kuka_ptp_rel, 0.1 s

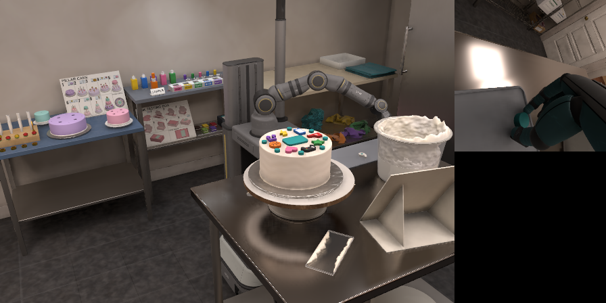R joints -65 61 -11 60 -28 34 45, 433 494 17, 10 -16 -98, 84 55 0, 13, tips 13 21 104, 13 57 106, 5 36 63. Torso joints 593. Base. Camera 1787 -978 895, -83 37 -42, 43 90 -4

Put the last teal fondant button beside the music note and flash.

GRIP(11.7)
SET_thumb({thumb_x -0.1, thumb_y 2.1, thumb_z 0.0})
SET_index({index_x 0.0, index_y -2.0, index_z 0.0})
